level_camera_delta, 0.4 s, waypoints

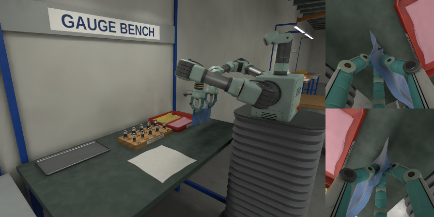R 342 347 1364, -7 100 6, 75 9 -66, 5, tips 0 -8 146, 8 7 147, -9 8 147. L 219 348 1224, -6 100 7, -74 -9 66, 5, tips 0 9 147, 9 -7 147, -8 -7 147. Base. Camera 1372, 0 26 97, 100 0 0

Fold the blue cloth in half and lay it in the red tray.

R480521522503501504495t500505497i501498500m501496500 L476520519503500505495t500494497i500502500m500502500 B500500500
